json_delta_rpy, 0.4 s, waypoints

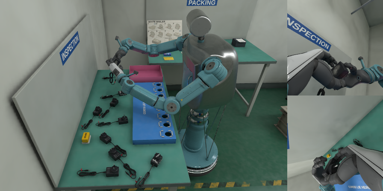R 623 -74 290, 5 99 9, 61 4 -79, 54, tips 15 10 124, 21 79 125, 4 80 125. L 620 -54 293, -4 -100 -9, -79 8 -61, 56, tips 15 -11 124, 21 -82 125, 4 -82 125. Base. Camera 574 1118 838, -9 -82 -57, -99 12 0

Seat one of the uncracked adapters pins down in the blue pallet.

{"right": {"position": {"x": 0.0, "y": -0.1, "z": 0.1}, "grip": 0.41, "thumb": {"thumb_x": 1.0, "thumb_y": 26.1, "thumb_z": -4.0}, "index": {"index_x": -0.6, "index_y": -17.0, "index_z": -3.0}, "middle": {"middle_x": 0.6, "middle_y": -10.0, "middle_z": -2.0}}, "left": {"position": {"x": -0.5, "y": -0.9, "z": 0.9}, "rotation": {"roll": 0.5, "pitch": -0.2, "yaw": -0.5}, "grip": 0.37, "thumb": {"thumb_x": 0.0, "thumb_y": -12.2, "thumb_z": 0.0}, "index": {"index_x": 0.0, "index_y": 12.3, "index_z": 0.0}, "middle": {"middle_x": 0.0, "middle_y": 12.4, "middle_z": 0.0}}}
